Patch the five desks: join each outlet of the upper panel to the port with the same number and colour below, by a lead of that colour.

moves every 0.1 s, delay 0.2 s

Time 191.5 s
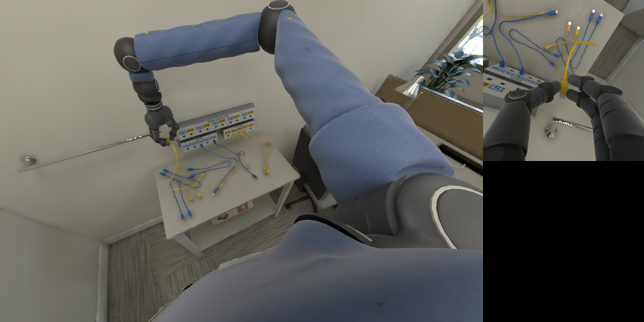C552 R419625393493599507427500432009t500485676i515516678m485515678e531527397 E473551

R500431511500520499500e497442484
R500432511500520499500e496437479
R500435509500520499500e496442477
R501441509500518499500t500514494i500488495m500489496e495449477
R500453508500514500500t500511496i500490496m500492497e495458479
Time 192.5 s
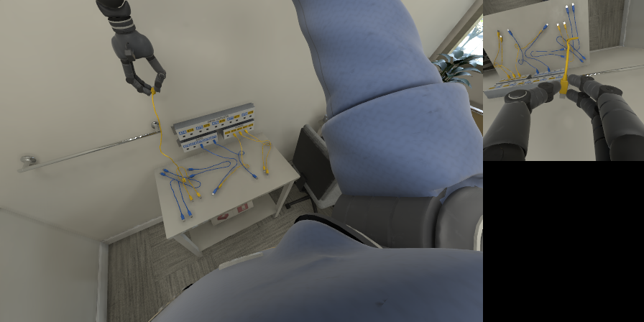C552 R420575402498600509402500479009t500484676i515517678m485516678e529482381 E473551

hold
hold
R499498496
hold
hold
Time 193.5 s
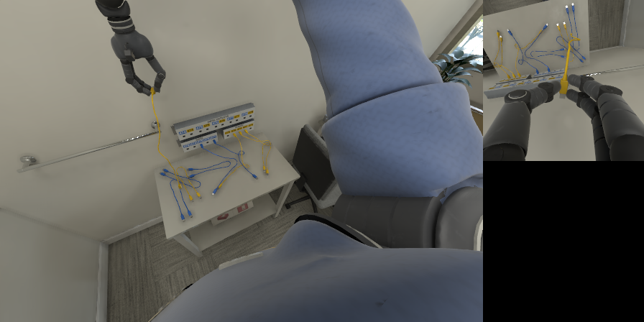C552 R419575402497600509402500478009t500484676i515517678m485516678e530482380 E473551

hold
hold
hold
hold
hold
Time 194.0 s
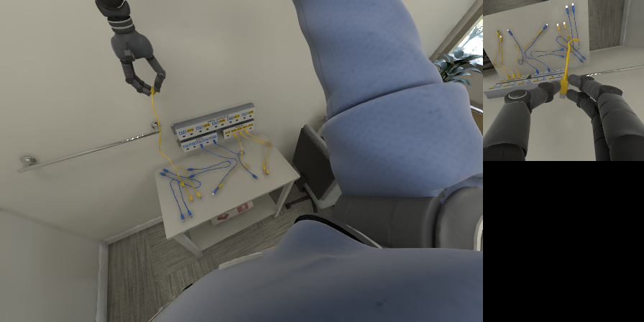C552 R419575402497600509402500478009t500484676i515517678m485516678e530482380 E473551

hold
hold
hold
hold
hold
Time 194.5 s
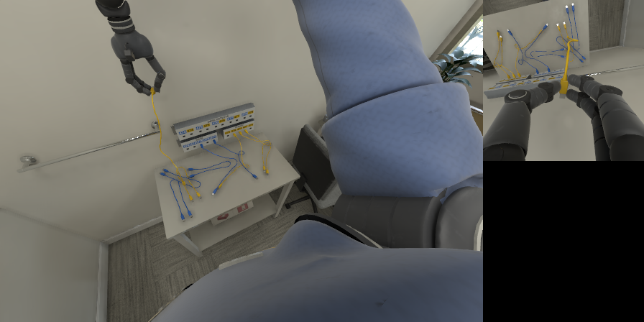C552 R419575402497600509402500478009t500484676i515517678m485516678e530482380 E473551

hold
hold
hold
hold
hold
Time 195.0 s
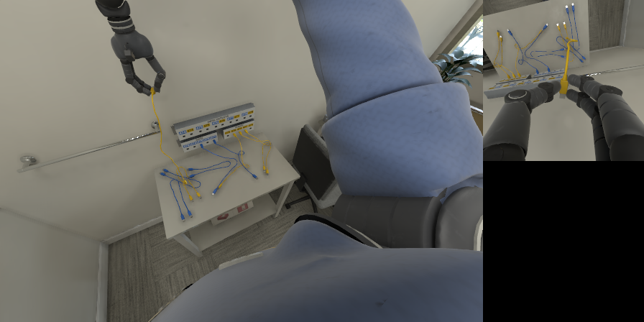C552 R419575402497600509402500478009t500484676i515517678m485516678e530482380 E473551

hold
hold
hold
hold
hold
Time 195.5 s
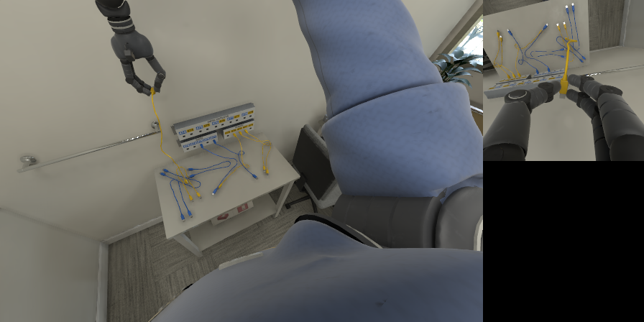C552 R419575402497600509402500478009t500484676i515517678m485516678e530482380 E473551

hold
hold
hold
hold
hold
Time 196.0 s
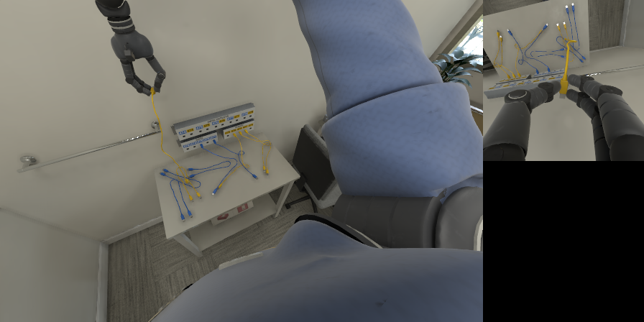C552 R419575402497600509402500478009t500484676i515517678m485516678e530482380 E473551

hold
hold
hold
hold
hold
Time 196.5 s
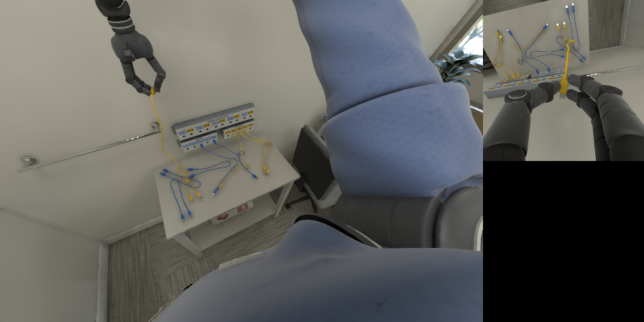C552 R419575402497600509402500478009t500484676i515517678m485516678e530482380 E473551

hold
hold
hold
hold
hold
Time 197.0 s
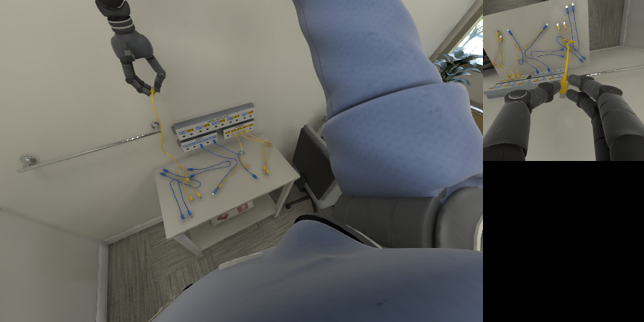C552 R419575402497600509402500478009t500484676i515517678m485516678e530482380 E473551

hold
hold
hold
hold
hold
hold
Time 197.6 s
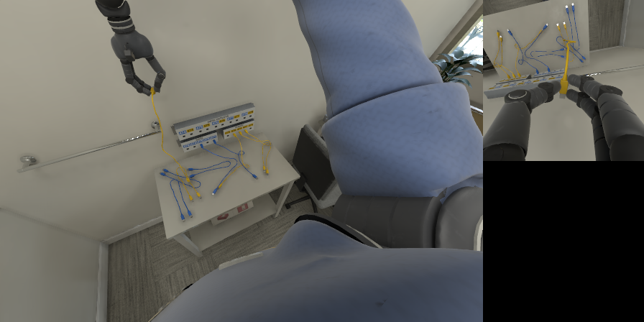C552 R419575402497600509402500478009t500484676i515517678m485516678e530482380 E473551

R511494497e508487494
R525490497500502499500e521472487
R543491496500503500500t500513494i500489495e536461481
R555497495500503500500t500514494i500488495m500491497e546460478
R564500495500503500500t500513494i500489495m500492497e555475486
R568501496499504500500t500514494i500487495m500490497e561493496
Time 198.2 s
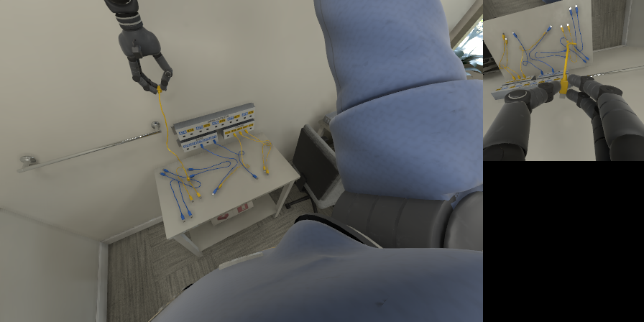C552 R433573401498599510402500481009t500484676i515516678m485516678e545466372 E473551

R568502497499504500500t500516493i500486495m500489496e564504501
R568502497499504499500i500485494e564506499
R567501496499504499500m500488495e563508496
R567500495500504499500e564510493
R564499494500504499500e561512491
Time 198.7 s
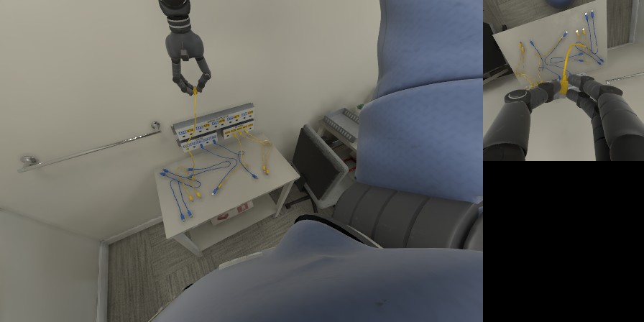C552 R468574400498600510401499488009t500485676i515517678m485516678e578466370 E473551

R559499495500504499500e555512490
R546500497499503499500e542512492
R532500498499502499500e529509494
R515500498e514506498
Rt500515494i500487495m500490497
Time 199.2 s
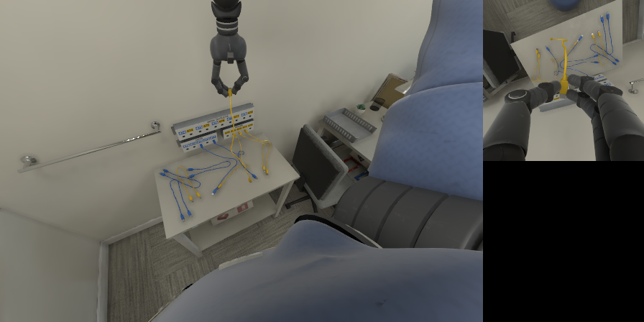C551 R498575399498600509400499494009t500485676i515516678m485516678e604471365 E473551

Rt500511495i500490496m500493497
hold
R501498498m500492497
hold
R501498499
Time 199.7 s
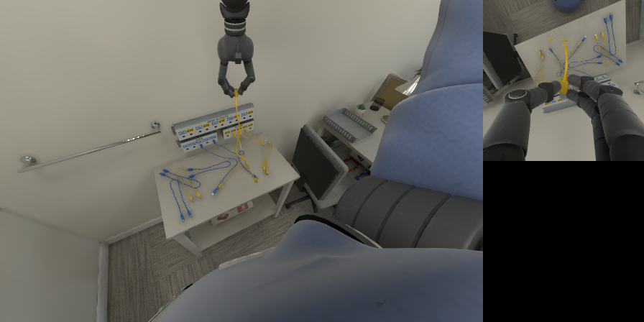C552 R500575399499600509400500494009t500484676i515517678m485516678e606471365 E473551

R501498500
hold
hold
hold
hold
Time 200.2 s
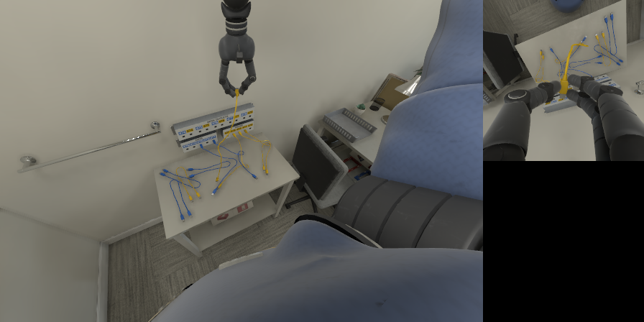C552 R501575399499600509400500494009t500484676i515517678m485516678e606471365 E473551

hold
hold
hold
hold
hold
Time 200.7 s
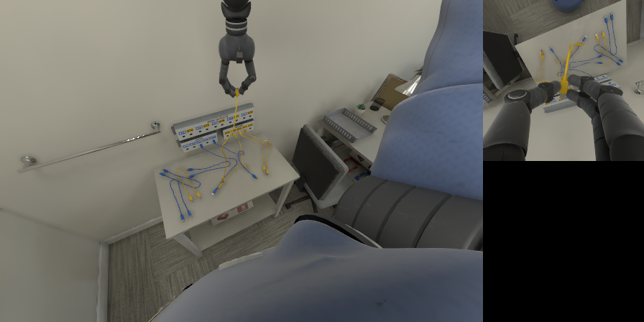C552 R501575399499600509400500494009t500484676i515517678m485516678e606471365 E473551

hold
hold
hold
hold
hold
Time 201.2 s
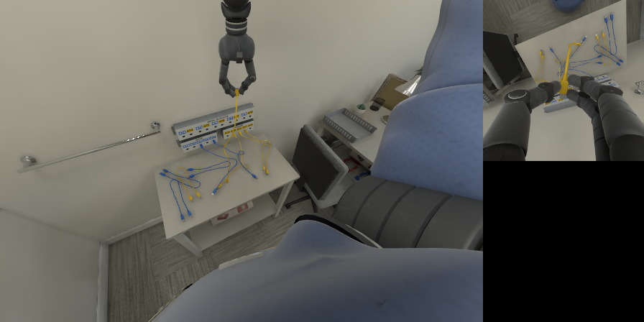C552 R501575399499600509400500494009t500484676i515517678m485516678e606471365 E473551

hold
hold
hold
hold
hold
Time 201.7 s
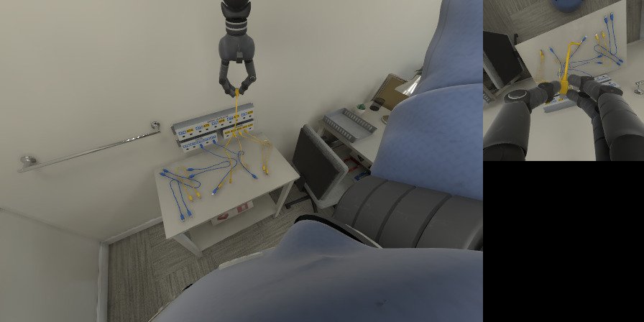C552 R501575399499600509400500494009t500484676i515517678m485516678e606471365 E473551

hold
R499510498
R499523499
R500539504e498520515
R499551509e495524519
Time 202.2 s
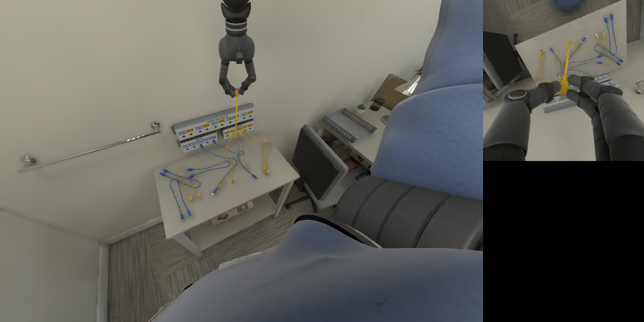C551 R501578399499600509400500494009t500484676i515517678m485516678e605474367 E473551

R498558517501498500500t500512495i500488495e493529522
R498560524501497500500t500514494i500487495m500490497e493532523
R498558530501495501500t500515493i500486494m500489496e491533522
R498556534501493501500t500516493i500485494m500488496e490534522
R498554537501492501500e487533521
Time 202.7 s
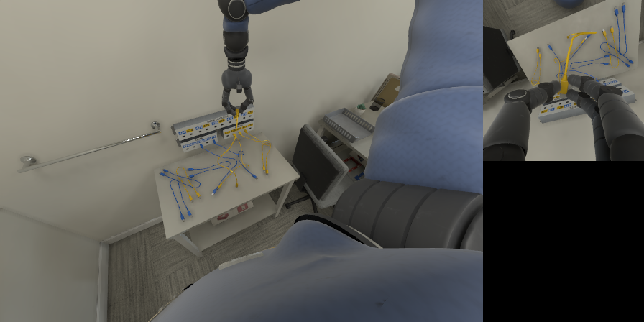C552 R500607409500600509400500492009t500484676i515516678m485516678e600487377 E473551

R498553539501493501500e485532520
R499553540501493501500e485533519
R502553541501493501500e486534518
R508552540501493501500e489535516
R514551540502492500500e492534514
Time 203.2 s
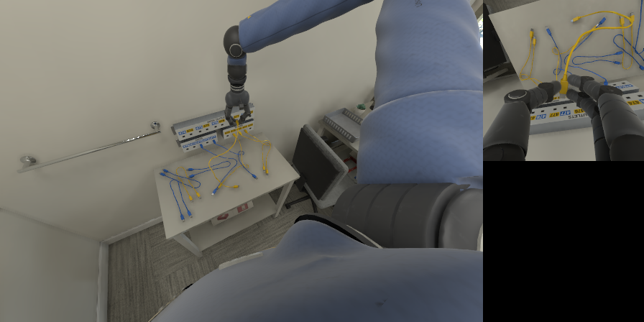C552 R500637429498600508402500478009t500485676i515516678m485516678e591503388 E473551

R522549539501491500500e496532511
R528547539501491500500e499535510
R534544537501491500500e513547508
R538541534500492500500e521555506
R540538533500492500500e521559504
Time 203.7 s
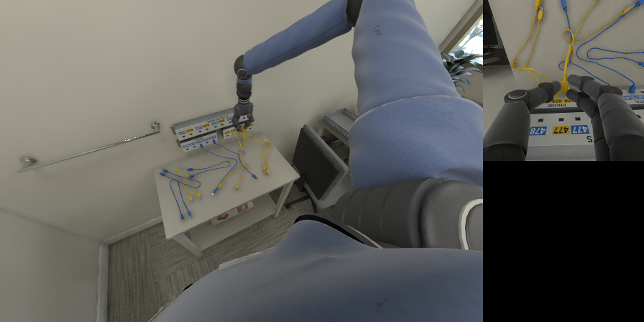C552 R510664451498600507407501464009t500485676i515516678m485516678e590521393 E473551

R537535531500491499500e517556502
R529531527501493499500e508547502
R519525523501496500500e500535503
R507521521501498500500e487525505
R498519520e477520508
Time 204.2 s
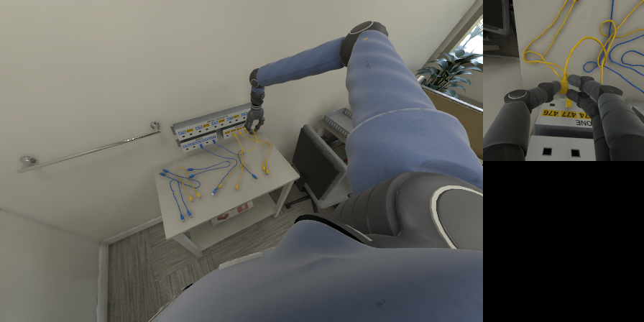C552 R527684467498600505413500452009t500485676i515516678m485516678e596545394 E473551

R492515518
R491506517t500514494i500487495m500489496
R495504508t500516493i500486494m500488495
Rt500512495i500489496m500491497
Rt500511496m500492497
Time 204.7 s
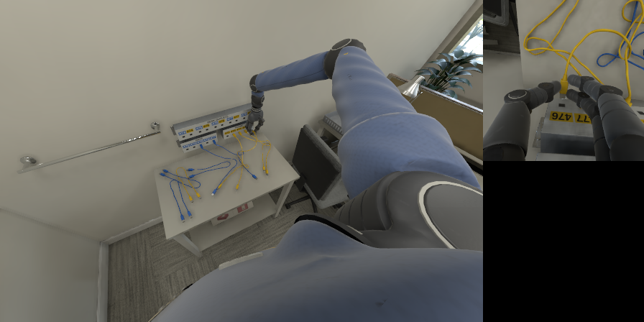C552 R526693477498600504413500451009t500485676i515516678m485516678e587552397 E473551

hold
hold
hold
R499499499
R497499500
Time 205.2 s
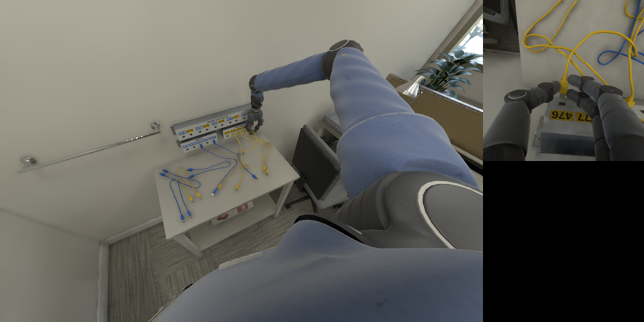C552 R526693477498600505413501451009t500484676i515516678m485516678e587552397 E473551

hold
hold
hold
R498497501501500499500
R496497503
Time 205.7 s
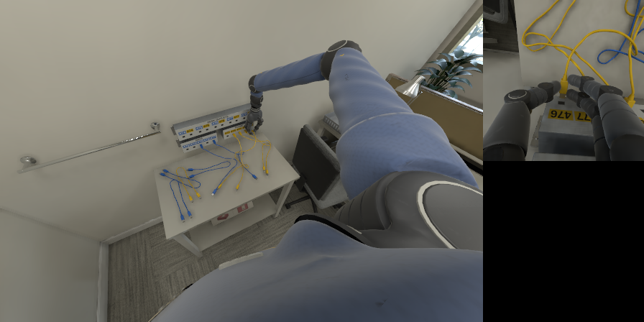C552 R525693478498600505413501451009t500484676i515516678m485516678e587552397 E473551

R495498504501500499500
R496498503
R498498501
hold
hold
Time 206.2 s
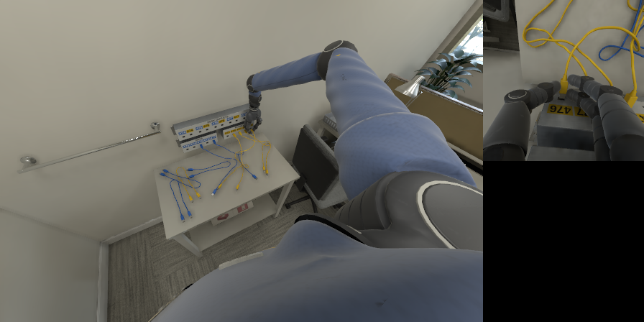C552 R524693480499600506413502451009t500484676i515516678m485516678e584553398 E473551

hold
hold
hold
R500498499500499499500
R501497500e495510502
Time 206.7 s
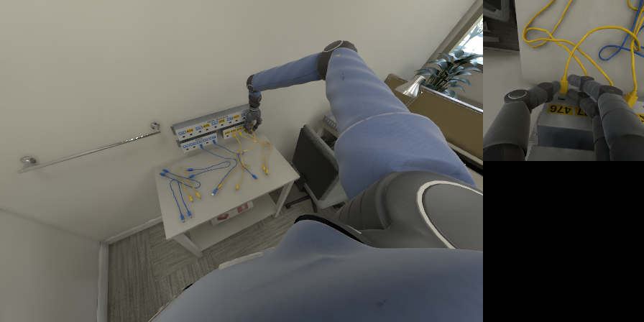C552 R524693480499600506413502451009t500484676i515516678m485516678e584553398 E473551

R500497502500498500500e496513502
R499498504500498500500e494513500
R497497506500496500500
R498498505500495500500t500512495m500491497
R498498504t500514494i500488495m500490496
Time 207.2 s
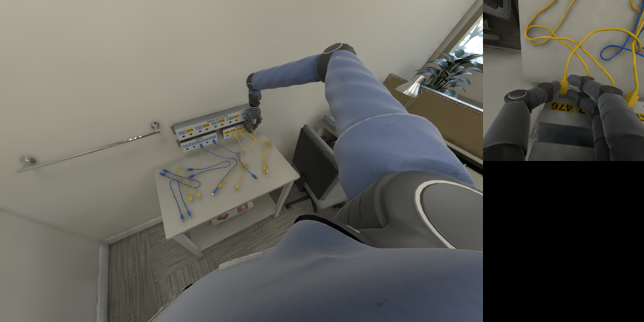C552 R524692482499600506415503447009t500484676i515516678m485516678e583555398 E473551

R498498503t500516493i500487495m500488495
Ri500486495m500487495
hold
Rt500512495i500489496m500490497
Rt500504499i500496499m500497499
Rt500499500i500501500m500501500
Rt500498500i500502500m500502500
Rt500497500i500503500m500503500
hold
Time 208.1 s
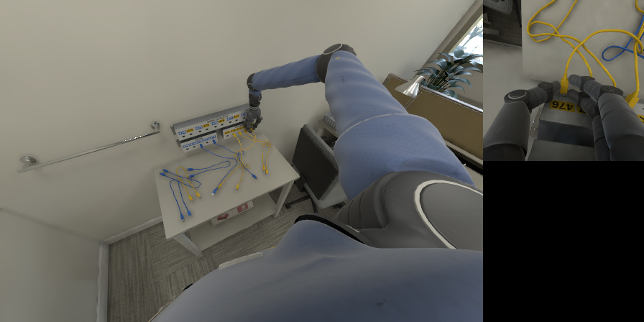C552 R524692483498600508417503445012t500483676i515519678m485517678e584555398 E473551

Rm500503500
hold
Ri500499499m500503500
R499498500i500499500
R500498498498499499500i500499500
R501499495499495499500m500503501
R502500492502491500500
R504500490504487500500
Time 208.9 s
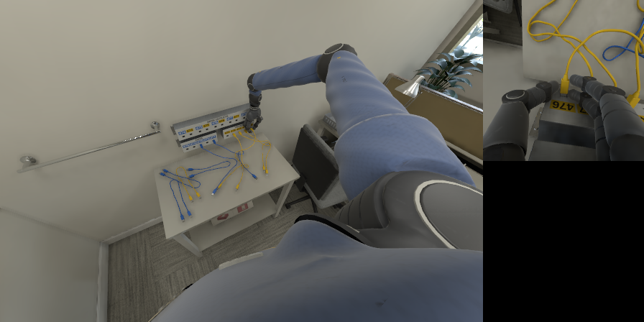C552 R524692482499600508418503443016t500481676i515520678m485520678e585554397 E473551

R505500489504485500500m500502501
R505501489505485501500
R504502490505485502500
R505502491505486502500t500499500
R505501492504488501500m500499500
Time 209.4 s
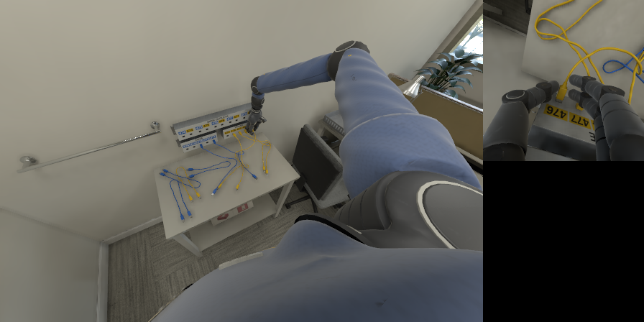C552 R526694478495599515434508425017t500481677i515519678m485521678e596552395 E473551

R503500494503493501500t500499500
R500498497
Rt500499500i500501500
hold
hold
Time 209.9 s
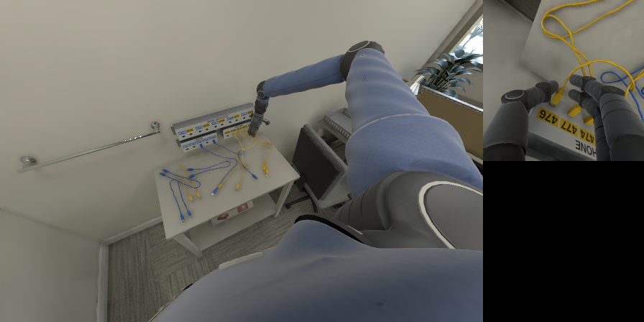C552 R528695476491598519445511417018t500479677i515519678m485520678e601552393 E473551

hold
R501498499
hold
hold
R500498498
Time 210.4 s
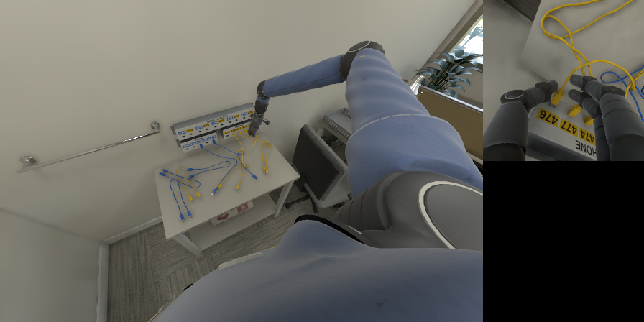C552 R528695476491598519445511417019t500479677i515520678m485520678e602552393 E473551

hold
hold
hold
hold
hold
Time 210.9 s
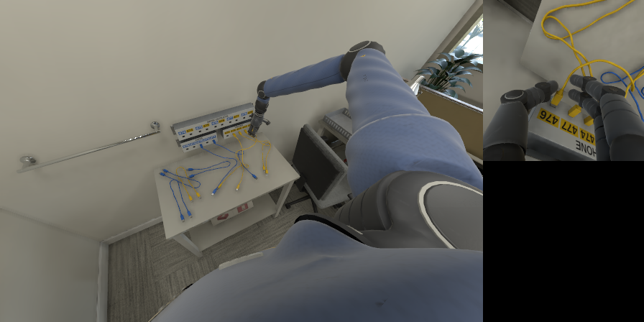C552 R528694476491598519445511417019t500479677i515520678m485520678e602552393 E473551

R501498499t500505500i500495500m500494500
R503499499
Rt500505500i500495500m500494500
Rt500505500i500494500m500494500
Rt500505500i500494500m500494500
R499498498t500505500i500494499m500494499
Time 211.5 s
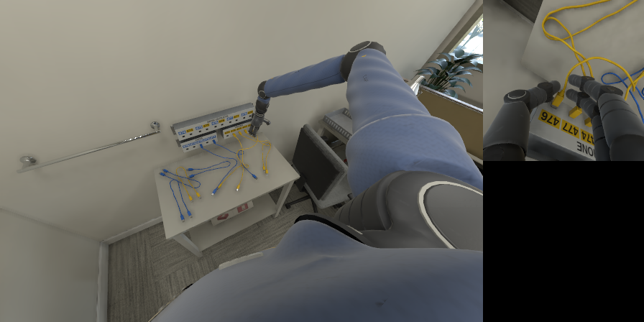C552 R529695476491598519445511417009t500484677i515517678m485514679e602552392 E473551

R496496498t500502500i500493499m500494499
R493494499t500500499i500493499m500499499
R493494503t500500499
R494496507i500493499
R494497508i500493499
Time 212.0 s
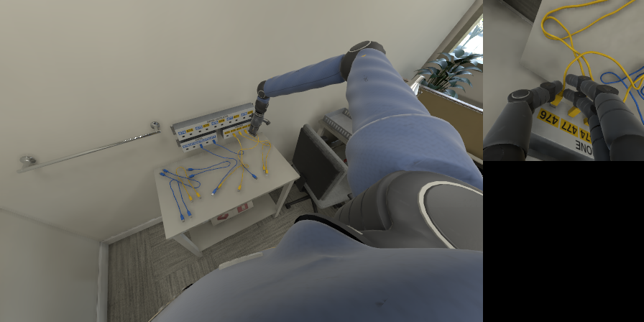C552 R527694476491598519445511417001t500487677i515511679m485510678e601552393 E473551

R494497509i500493499m500498499
R494497510t500513494i500489494m500488495
R493497511t500525486i500479488m500477489
R493498508t500534479i500471483m500466483
R493498507i500473484
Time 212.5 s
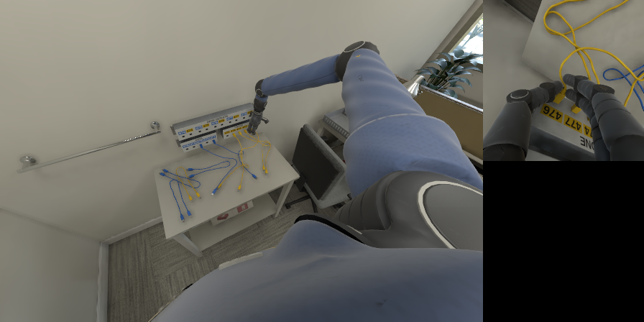C552 R526694479491598518445510417000t500489675i515506678m485515679e597553395 E473551

R493498506i500474485
R492499506
hold
hold
R495498503t500529482i500476486m500466483
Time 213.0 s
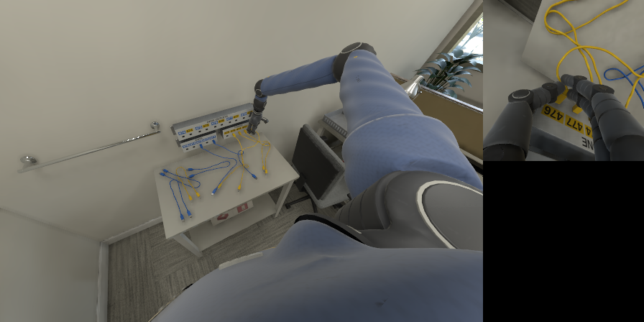C551 R526694480491598518445510417000t500492674i515504677m485516679e596553395 E473551

R498497500501500500500t500520488i500485491m500475488
R500493498t500500498i500504498m500493495
R501487496t500486502i500517501m500506499
R503479493t500483503i500519502m500508499
R503471489t500482503i500518502m500509500
R503471480t500492502i500509501m500505501
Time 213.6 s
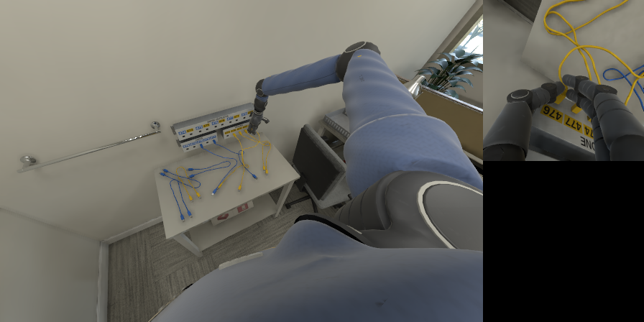C552 R527692478491598518445510417007t500486674i515514677m485517677e601550392 E473551

R498474472t500499500i500502500
R483483470499496499500t500502500i500498500m500499500e499490500
R464493472497492499500i500497500m500499500
R451499474497490499500
R448501473497490498500
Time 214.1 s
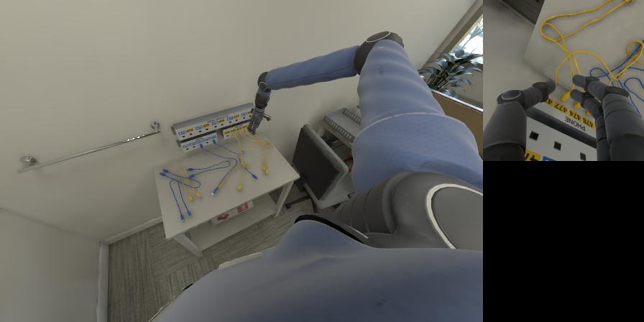C552 R523680467491598518448511415026t500475677i515524678m485523678e604544392 E473551

R449500472497490498500e464501512
R449499472498491499500e462498511
R449499472498491499500
R449500472498491498500
R449500473498491498500
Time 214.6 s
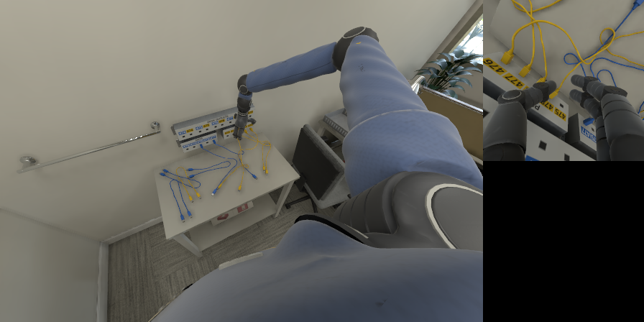C552 R497681453491599512464508407024t500476677i515522678m485523678e587543397 E473551

R448501473498490498500e453503508
R448500473498490498500e453500506
R449499473498491498500e452502505
R449500472498491498500e452505503
R448498474498491499500e449504501
